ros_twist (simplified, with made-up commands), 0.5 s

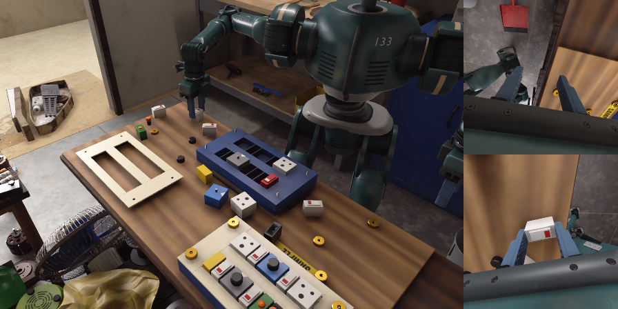R 164 -468 48, 1 0 -100, -99 13 -1, 44. L 377 272 138, 0 1 -100, 93 -37 0, 56. Base. Camera 1072 78 672, -72 -33 -61, -41 91 0

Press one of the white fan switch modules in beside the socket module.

right_twist: {linear: {x: 0.023, y: 0.021, z: 0.106}, angular: {x: 0.00, y: 0.00, z: 0.44}}
right_gripper: {position: 0.034}
left_twist: {linear: {x: 0.000, y: 0.000, z: 0.000}, angular: {x: 0.00, y: 0.00, z: 0.00}}
left_gripper: {position: 0.056}
cmd_vel: {linear: {x: 0.000, y: 0.000}, angular: {z: 0.000}}
